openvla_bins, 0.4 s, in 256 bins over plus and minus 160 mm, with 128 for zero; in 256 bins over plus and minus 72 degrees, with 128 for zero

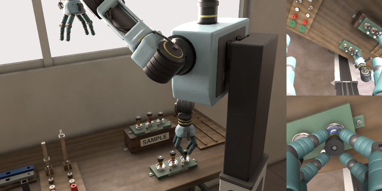R 189 247 1236, 5 93 37, 99 -9 9, 13, tips 18 -15 131, 19 15 131, -19 15 131, -19 -14 131. L -264 -246 1101, 5 93 37, 59 -33 73, 112, tips 19 66 131, 19 -66 131, -19 -66 131, -19 66 131. Base. Camera 777, -5 -93 -37

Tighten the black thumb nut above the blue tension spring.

128 127 128 125 64 102 9 128 132 128 128 124 128 128 124 128 128 133 128 128 128 128 128 128 128 255 128 128 128 128 128 128 128 128 128 128 128 128 128 128 128
